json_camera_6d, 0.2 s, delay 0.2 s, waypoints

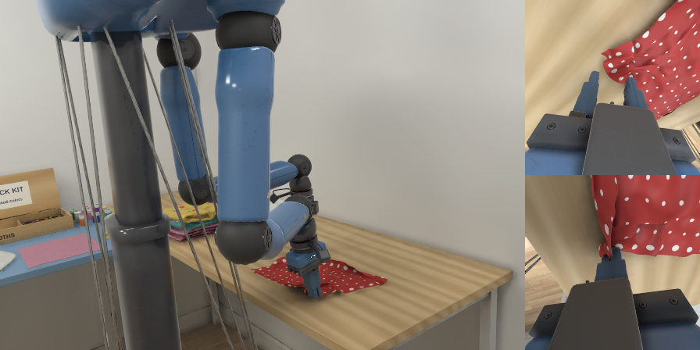R 130 292 1224, 21 93 29, 78 -34 52, 3. L 132 193 1497, 10 98 19, -34 22 -91, 39. Base. Camera 1368, -7 -98 -20
{"right": {"position": [0.130, 0.292, 1.224], "rotation": [-0.583, -0.120, 0.804, 0.784, -0.341, 0.518], "gripper": 0.003}, "left": {"position": [0.132, 0.193, 1.497], "rotation": [0.934, -0.028, -0.357, -0.343, 0.218, -0.914], "gripper": 0.039}, "base": [0.000, 0.000, 0.000]}

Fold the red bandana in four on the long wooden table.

{"right": {"position": [0.130, 0.292, 1.224], "rotation": [-0.583, -0.124, 0.803, 0.784, -0.347, 0.515], "gripper": 0.005}, "left": {"position": [0.136, 0.195, 1.498], "rotation": [0.934, -0.030, -0.356, -0.341, 0.220, -0.914], "gripper": 0.039}, "base": [0.000, 0.000, 0.000]}
